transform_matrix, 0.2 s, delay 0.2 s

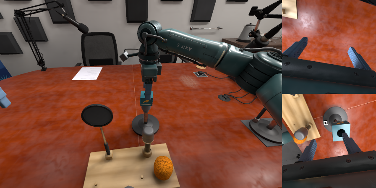R 511 -67 253, 1 2 -100, 100 -3 1, 69. L 401 399 314, 0 0 -100, 0 100 0, 110. Base. Camera 117 -8 524, 81 -7 -58, -9 -100 0
right matrix: 0.034 0.999 0.009 0.511 0.999 -0.035 0.019 -0.067 0.020 0.009 -1.000 0.253; gripper: 0.069
left matrix: -1.000 -0.001 0.000 0.401 -0.001 1.000 0.002 0.399 0.000 0.002 -1.000 0.314; gripper: 0.110
base: 0.000 0.000 0.000

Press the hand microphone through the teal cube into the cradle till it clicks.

right matrix: -0.346 0.938 0.003 0.419 0.938 0.346 0.004 -0.054 0.003 0.004 -1.000 0.219
